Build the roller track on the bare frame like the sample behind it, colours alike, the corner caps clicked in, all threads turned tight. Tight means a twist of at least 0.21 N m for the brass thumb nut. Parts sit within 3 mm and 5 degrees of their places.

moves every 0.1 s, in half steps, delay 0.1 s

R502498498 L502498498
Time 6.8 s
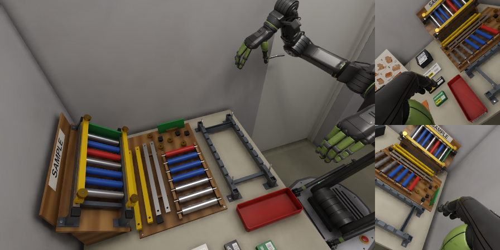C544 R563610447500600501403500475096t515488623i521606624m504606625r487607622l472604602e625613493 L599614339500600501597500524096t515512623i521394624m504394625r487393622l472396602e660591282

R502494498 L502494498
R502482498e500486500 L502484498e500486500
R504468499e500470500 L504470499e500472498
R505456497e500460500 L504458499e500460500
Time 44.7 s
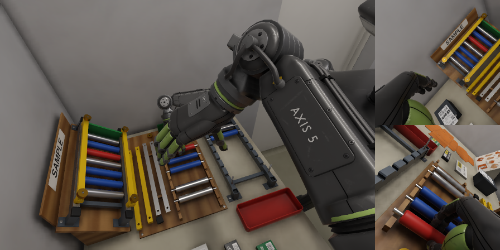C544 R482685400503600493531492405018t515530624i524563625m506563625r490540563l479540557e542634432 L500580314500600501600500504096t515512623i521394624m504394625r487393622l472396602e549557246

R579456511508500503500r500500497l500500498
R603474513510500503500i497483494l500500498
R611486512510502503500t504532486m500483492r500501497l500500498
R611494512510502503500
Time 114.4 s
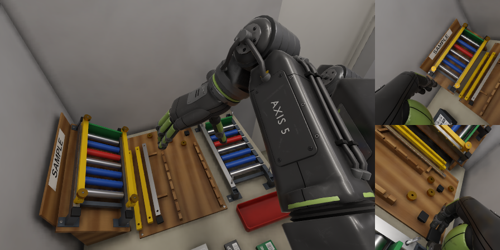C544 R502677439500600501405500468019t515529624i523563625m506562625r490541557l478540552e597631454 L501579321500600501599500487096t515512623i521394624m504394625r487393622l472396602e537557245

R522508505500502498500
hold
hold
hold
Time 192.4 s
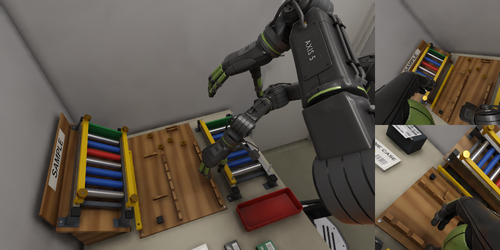C544 R517671357498600503408500461031t515524624i524569625m507570625r490540566l479539559e586637425 L529580360500600501595500470096t515512623i521394624m504394625r487393622l472396602e552557280

B511524500
B517535500
B521544500
B524550500
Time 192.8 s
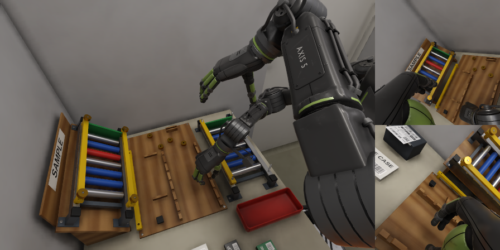C544 R508671348498600502408499462031t515524624i524569625m507570625r490541566l479539559e579637417 L521579352500600500595500470096t515512623i521394624m504394625r487393622l472396602e545557272

B525552500
B523550500
B520544499
B517535499
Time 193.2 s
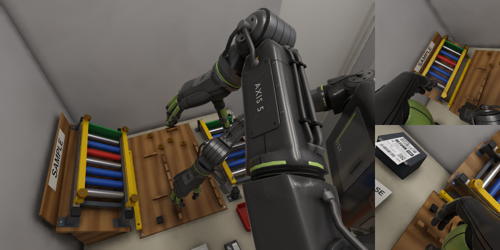C544 R490671329499600503408500461031t515524624i524569625m507570625r490541566l479539559e563637399 L503580332501600501595500470096t515512623i521394624m504394625r487393622l472396602e528557254

B512525500
R506496508 B506513500
hold
hold
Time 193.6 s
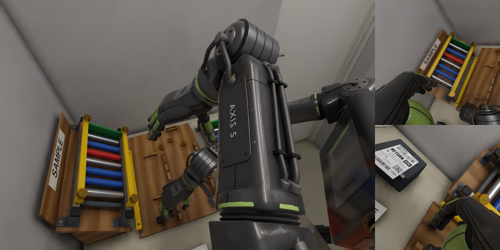C544 R483671322499600503408500462031t515524624i524569625m507570625r490541566l479539559e554637390 L496580325500600501595500470096t515512623i521394624m504394625r487393622l472396602e519556246

hold
hold
hold
hold
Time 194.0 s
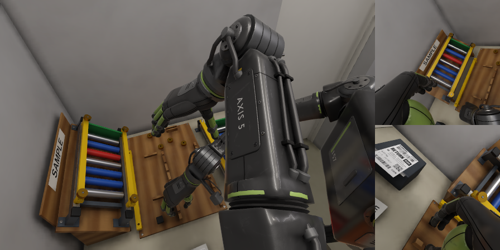C544 R485670323498600503408499462031t515524624i524569625m507570625r490541566l479539559e554637390 L498579326500600500595500470096t515512623i521394624m504394625r487393622l472396602e520557245

hold
hold
hold
R499498503
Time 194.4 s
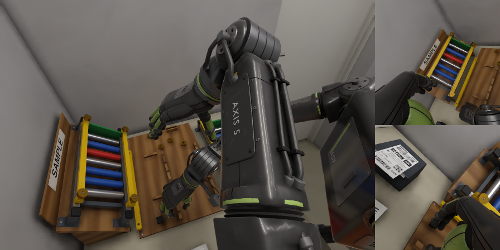C544 R484671322498600503408500462031t515524624i524569625m507570625r490541566l479539559e554637390 L497580325500600501595500470096t515512623i521394624m504394625r487393622l472396602e519557245

R477504503
R453510507497498499500
R438522508497496499500
R433536506497496499500
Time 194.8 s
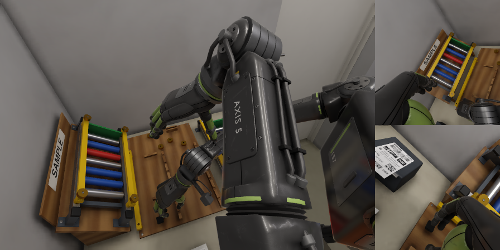C544 R477673323499600502408500461031t515524624i524569625m507570625r490540566l479539559e553636388 L497580325500600501595500470096t515512623i521394624m504394625r487393622l472396602e519557245

R444546496e482480460 L503498501
R462546493496498502500e479476468
R481528495e488484481
hold
